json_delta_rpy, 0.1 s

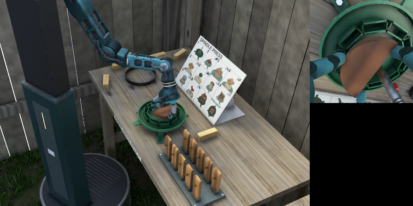R 218 -422 121, 11 19 -98, 46 86 22, 86, tips 0 -37 154, 51 29 154, -51 29 154. Base. Camera -953 -1217 1302, 63 46 -63, 60 -80 1

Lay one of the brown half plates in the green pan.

{"arm": {"position": {"x": -0.4, "y": 0.7, "z": -0.2}, "grip": 0.48}}
